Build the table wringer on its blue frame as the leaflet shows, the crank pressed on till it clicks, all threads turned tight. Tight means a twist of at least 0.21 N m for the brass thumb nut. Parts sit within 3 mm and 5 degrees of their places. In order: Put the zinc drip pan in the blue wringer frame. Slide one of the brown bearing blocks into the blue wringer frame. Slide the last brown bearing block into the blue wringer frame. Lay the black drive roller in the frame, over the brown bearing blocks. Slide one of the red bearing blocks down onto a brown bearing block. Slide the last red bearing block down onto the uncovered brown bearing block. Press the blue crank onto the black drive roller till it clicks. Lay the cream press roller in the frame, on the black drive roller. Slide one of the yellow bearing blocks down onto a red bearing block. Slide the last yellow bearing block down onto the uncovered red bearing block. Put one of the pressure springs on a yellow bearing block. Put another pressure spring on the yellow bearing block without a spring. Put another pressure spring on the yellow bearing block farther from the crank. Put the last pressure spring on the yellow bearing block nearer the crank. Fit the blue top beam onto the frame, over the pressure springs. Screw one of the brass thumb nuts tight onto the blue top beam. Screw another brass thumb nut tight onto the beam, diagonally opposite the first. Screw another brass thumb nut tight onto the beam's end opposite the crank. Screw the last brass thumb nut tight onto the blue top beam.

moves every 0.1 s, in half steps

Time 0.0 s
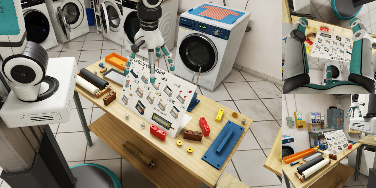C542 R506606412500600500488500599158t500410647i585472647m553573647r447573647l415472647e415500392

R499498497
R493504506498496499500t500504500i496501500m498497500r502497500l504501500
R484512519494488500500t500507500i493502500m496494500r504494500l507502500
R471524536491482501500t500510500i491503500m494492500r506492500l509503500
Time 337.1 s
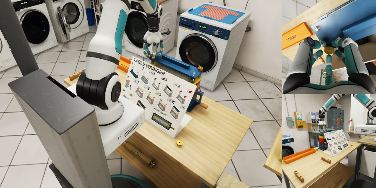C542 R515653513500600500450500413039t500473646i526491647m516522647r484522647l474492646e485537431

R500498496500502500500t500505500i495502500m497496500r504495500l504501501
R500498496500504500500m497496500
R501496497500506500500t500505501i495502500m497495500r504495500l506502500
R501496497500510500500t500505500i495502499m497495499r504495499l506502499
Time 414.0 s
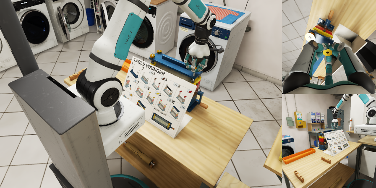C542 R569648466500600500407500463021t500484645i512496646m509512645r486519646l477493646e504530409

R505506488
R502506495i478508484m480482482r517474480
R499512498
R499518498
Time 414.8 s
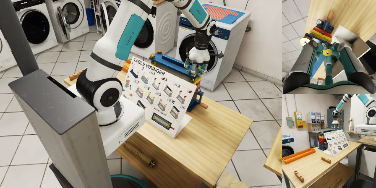C542 R569653465500600500407500463021t500484645i512496646m509512645r486519646l477493646e506532410

hold
hold
R499502498500516500500
R498502496500534500500
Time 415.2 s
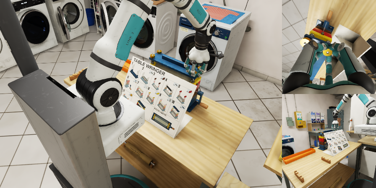C542 R569653465500600501405500467021t500484645i512496646m509512645r486519646l477493646e506532410

R498502496500556500500
R496502496500576500500
R494502496500592500500
R495502498498602501500
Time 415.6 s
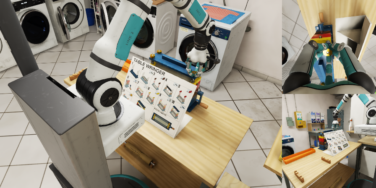C542 R568653465500600501404500529021t500484645i512496646m509512645r486519646l477493646e505532410

R495500498498604501500
R496500500500604500500
R496502500500604500500
R496500502500602500500
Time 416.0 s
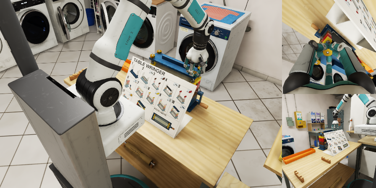C542 R567653465500600500452500588021t500484645i512496646m510512645r486519646l478493646e505532410

R496500502500602500500
R497500504500602500500m479483482r516474481
R499500503500604500500
R500500504500606500500
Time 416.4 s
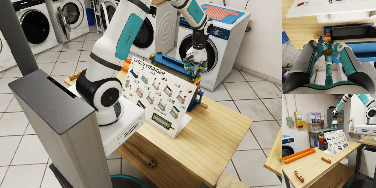C542 R567653466500600500516500599021t500484645i512496646m510512645r486519646l478493646e505532411

R502500504500606500500
R502500504501606502500i480507486
R504500503503608501500
R505500502502608499500
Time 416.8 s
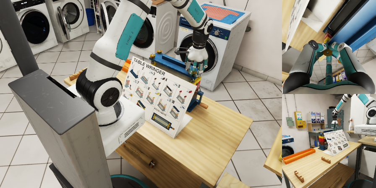C542 R567653468500600500587500549021t500484645i512496646m509512645r486519646l477493646e505532411

R504500500500608500500
R506500499500606500500
R506500499500606500500
R505500497502606499500
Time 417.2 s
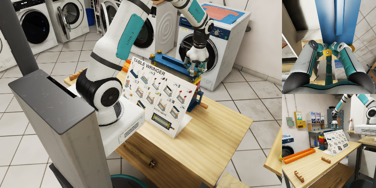C542 R568654468500600499596500471021t500484645i512496646m509512645r486519646l477493646e506533412

R507500496502606499500
R506500495503606501500
R505500493503606501500
R504500494500606500500
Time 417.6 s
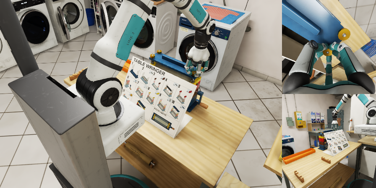C542 R569654468500600500546500411021t500484645i512496646m509512645r486519646l477493646e506533412

R504500494500606500500
R503500492500606500500
R500500491500606500500
R500500491500598500500i481508487m479484483
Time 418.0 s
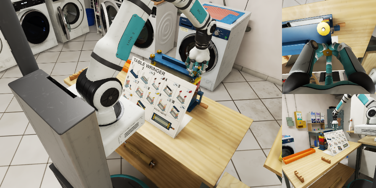C542 R570654466500600500469500405021t500484645i512496646m509512645r486519646l477493646e507533411

R499500494500586500500
R499500494499560498500
R500500496499528498500
hold
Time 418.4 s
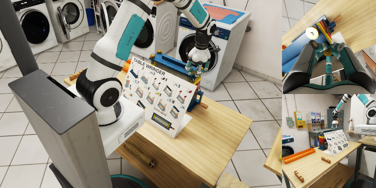C542 R570654466500600500437500422021t500484645i512496646m509512645r486519646l477493646e506533411

hold
R501500497502498499500t500512493i485506490m483487487r512479486l524508485
R499500498502496499500t500504498i495502497m494495496r504492496l509503496
R499500498500494500500t500499500i501500500m500501500r500500501l500500501
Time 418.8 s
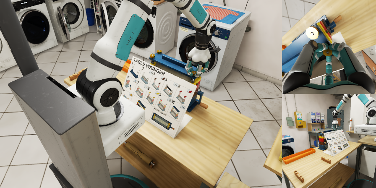C542 R570654466500600500438500421022t500483645i513496646m510513646r485519646l477493646e506533411

R499500498500488500500r500501500l499500500
R499500498500464500500m500500499
R496500497500438500500t500500499i500500499m500500499r500500499l500500499
R496500497500414500500t500497499i503499499m502502499r499502499l498500499
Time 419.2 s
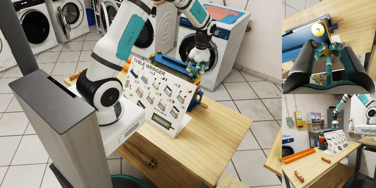C542 R570654466500600500460500408025t500481645i514496646m511514645r485521646l475492646e506533411

R495500498500398500500t500493500i508497500m505507501r497505500l495499500
R494498496500392500500t500492501i513496500m505508501l494499500
R494498496500392500500t500492501i510496501r498503501
R497498499500394500500t500497501i506498501r500500501l499500500
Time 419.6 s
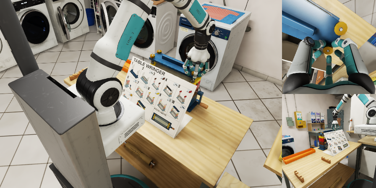C542 R569654466500600500546500411041t500472646i525492646m515521646r482525646l469490646e506532411

R497498499500394500500l502500501
R497498499500394500500t500502500r501498500l503501500
R497498499500396500500t500501500r502498500l503501500
R497498499500396500500r502498500l503501500
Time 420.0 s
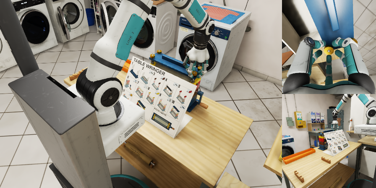C542 R568654466500600500595500470039t500473646i526492647m516522646r483523647l472491647e506532411

R496498497500396500500
R498498496500398500500
R499498498500398500500
R501496497500398500500
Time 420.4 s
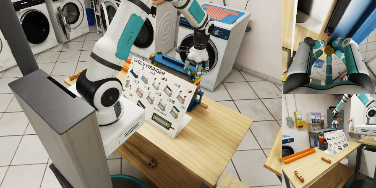C542 R568654466500600500593500537039t500473646i526492647m516522646r484522647l474491647e505532411

R501496497500398500500
R499498498500398500500
R499498498500398500500
R499498498500398500500
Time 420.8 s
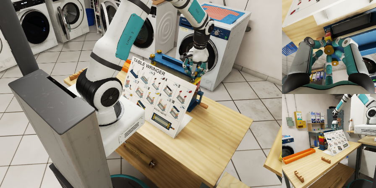C542 R568653466500600500532500595039t500473646i526492647m516522646r484522647l474492647e505532411

R501498497500398500500
R501498497500398500500
R498498496500398500500
R498498496500398500500
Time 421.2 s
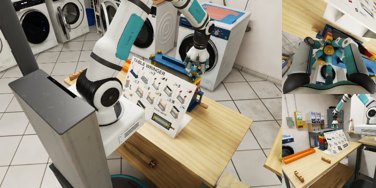C542 R568653466500600500457500590039t500473646i526492647m516522646r484522647l474492647e505532411

R499498498500398500500
R499498498500398500500
R499498498500398500500
R499498498500398500500
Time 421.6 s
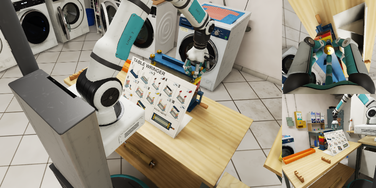C542 R568653466500600500406500535039t500473646i526492647m516522646r484522647l474492647e505532411

R501498497500396500500
R500498496500398500500
R498498496500406500500
R499498498500418500500
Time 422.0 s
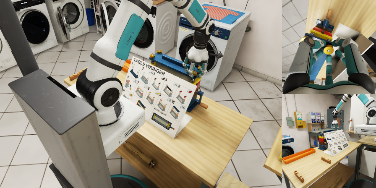C542 R568653466500600500407500463039t500473646i526492647m516522646r484522647l474492647e505532411

R499498498502446499500
hold
R500498496500496500500
hold
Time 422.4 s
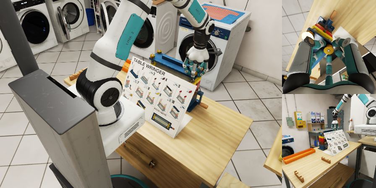C542 R568653466500600500414500448039t500473646i526492647m516522646r484522647l474492647e505532411

R499498498i499500500r500499500l501500500
R499498498500502500500t500504500i496501500m498497500r502496500l505501500
R499498498500504500500i495501500r503495500l505502500
R499498498500506500500t500505500i495502500r503495500l505502500
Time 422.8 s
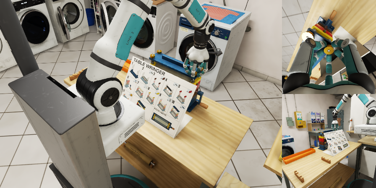C542 R568653466500600500413500450032t500476646i522493647m514520646r486519647l478493647e505532411

R499498498500506500500t500505500i495502500m498497500r504495499l506502499
R501498497500520500500t500505500i495502500m498497501r504495500l506502500
R500498496500540500500t500499500i495502500m498497501r502498500l505502500
R498500496500566500500i500500499m497496500r500499499l500500499
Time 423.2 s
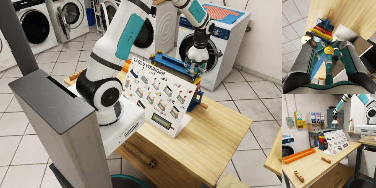C542 R568653466500600500407500465027t500478647i520494648m513518647r488517648l481494648e505532411

R498500496500590500500t500507497i491503495m495494496r505491495l509502495
R498500496500602500500t500516493i480507488m489485489r512482488l520506488
R501500497502604499500t500522488i472510481m484478481r518475480l530509480
R501498497502606499500t500522487i471511480m484478481r518474479l531509479
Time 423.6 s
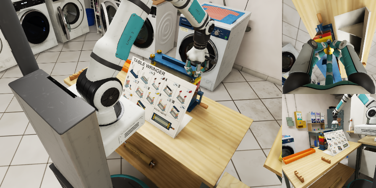C542 R568653466500600500406500535023t500480646i517493646m511515646r490517647l481495647e505532411

R499498498500606500500m484478482
R499498498500606500500i473512481r515473480l530506480
R498498496500604500500
R500498496501604502500i473513481r514472480
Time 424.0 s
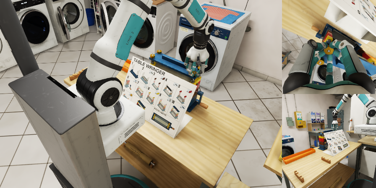C542 R568653466500600500469500595022t500480646i517492646m511515646r491517646l482496646e505532411

R500498496501606502500
R498498496500606500500
R498498496500606500500
R498498496500604500500i474514481m483479483r514472480
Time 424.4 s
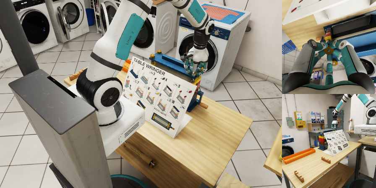C542 R568653466500600500546500589022t500481646i517493646m511515646r491517647l482496646e505532411

R498498496500604500500
R498498496501606502500
R500498496501606502500
R500498496500606500500r513471479
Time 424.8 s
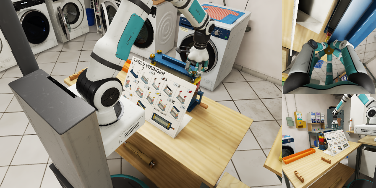C542 R568653466500600500596500530022t500481646i517493646m511515646r491517647l482496646e505532411

R498498496500606500500
R498498496500604500500
R498498496500604500500
R498498496500606500500
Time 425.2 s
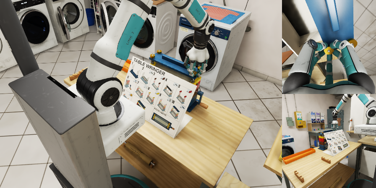C542 R568653466500600500588500453022t500481646i517493646m511515646r490517647l482496646e505532411

R498498496502606499500
R498498496502604499500
R498498496500604500500
R498498496500606500500i474514481m484479483
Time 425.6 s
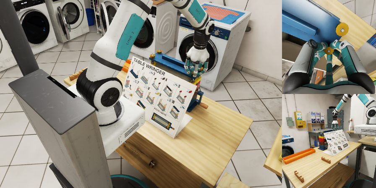C542 R568654466500600500529500404022t500481646i517493646m511515646r490516647l482495646e505532411

R498498496500606500500
R498498496500606500500
R498498496500600500500
R498498496502586499500
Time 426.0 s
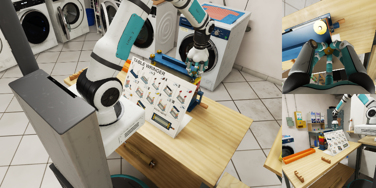C542 R568654466500600500462500408022t500480646i517493646m511515646r490516647l482495646e505532411

R498498496502564499500
R498498496500532500500
hold
Ri474515481r513471479
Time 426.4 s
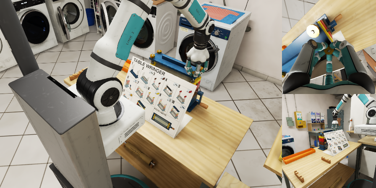C542 R568654466500600500437500423022t500480646i517494646m511515646r490516647l482495647e505532411

hold
R498498496500498500500t500512494i485508491m491488492r509483490l518504490
R498498496500496500500t500501499i498500499m499498499r501498499l502501499
R498498496500494500500t500499500i500499500m501500500r500501500l500501500
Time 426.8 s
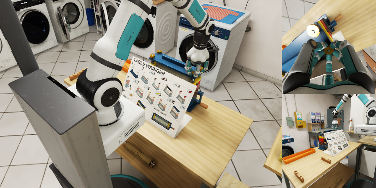C542 R568653466500600500437500422024t500479647i518494647m510516646r489516647l481494647e505532411

R499498498500494500500m501500500l500501500
R499500498500482500500t500500499i500500499m501500499l500501499
R499500498500454500500i501500499m501500499r500501499l499500499
R499498498500428500500t500496499i504499499m503503499r498504499l496499499
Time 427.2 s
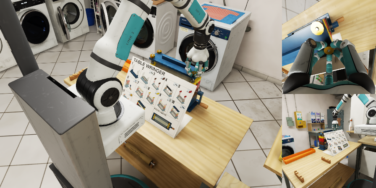C542 R568654466500600500459500409028t500477646i520493646m512518646r489518647l479494647e505532411

R499498498500410500500t500494499i507498499m504505500r495506499l493498499
R501498497500402500500t500495500i506498500m505506500r496504500
R501498497500398500500t500498501i504499501m503503501l497498501
R501498497500396500500i501500501m501501501
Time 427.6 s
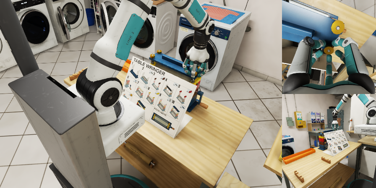C542 R568653466500600500521500402039t500472646i526491646m516523646r485522646l473492646e505532411

R499498498500396500500
R499498498500398500500l501500500
R501498497500398500500
R501498497500398500500
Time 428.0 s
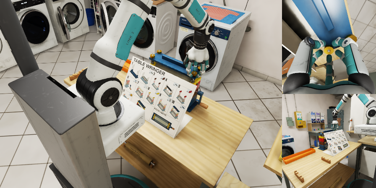C542 R568653466500600500589500454039t500472647i526491647m516523647r485522646l474491647e505532411

R501498497500398500500
R499498498500398500500
R499498498500398500500
R499500498500396500500
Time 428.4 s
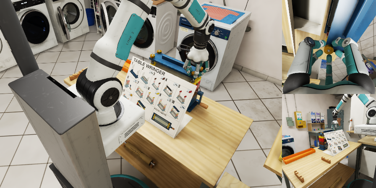C542 R568653467500600500598500519039t500472647i526491647m516523647r485522646l474491647e505532411

R501500497500396500500
R501498497500398500500
R499498498500398500500
R498498496500398500500
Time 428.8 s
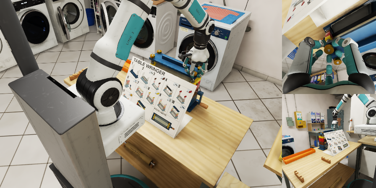C542 R569654467500600500548500588039t500472647i526491647m516523647r485522646l474491647e505532411

R498498496500398500500
R499498498500398500500
R499498498500396500500
R501498497500396500500
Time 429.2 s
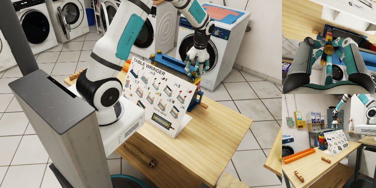C542 R568654467500600500473500596039t500472647i526491647m516523647r485522646l474491647e506532411

R501498497500398500500
R499498498500398500500
R498498496500398500500
R498498496499398498500
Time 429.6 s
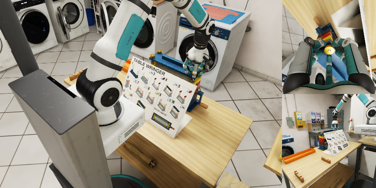C542 R568653466500600500413500550039t500472647i526491647m516523647r485522646l474491647e506532411

R499498498499398498500
R499498498500396500500
R501498497500398500500
R501498497500408500500
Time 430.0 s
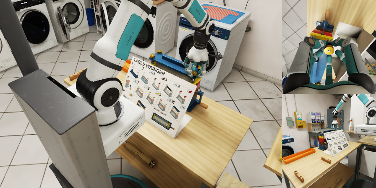C542 R569653466500600500403500476039t500472647i526491647m516523647r485522646l474491647e506532411

R499498498500420500500
R498500496500450500500
R498500496500480500500
hold
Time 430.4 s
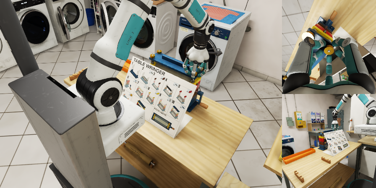C542 R568654466500600500415500447039t500472647i526491647m516523647r485522646l474491647e506532411

hold
R501498497502504499500t500501500i499501500m499499500r500499500l502501499
Rt500505500i496502500m497496500r502497500l505502499
R499498498500504500500i495502500r502496500l505502500
